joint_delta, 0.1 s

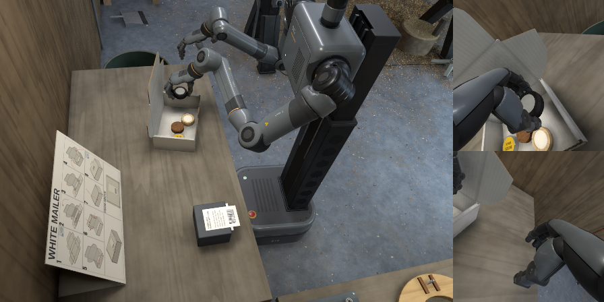R joints -10 13 1 133 4 -87 18, 456 -329 146, 0 0 -100, 97 -25 0, 68, tips 17 4 123, 27 89 125, 6 89 124, -16 89 121. L joints 42 11 -64 97 9 -86 68, 517 -122 126, 0 0 -100, -99 17 0, 51, tips 17 -12 124, 27 -80 125, 6 -79 125, -15 -72 121. Torso joints 709. Base. Camera 560 927 1105, -16 -59 -79, -99 13 10

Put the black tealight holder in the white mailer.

R500500499500499500500499t500501500i500500500m500500500r500500500 L496501497493496510502486t501484498i499509499m500508498r500500500 B500500500
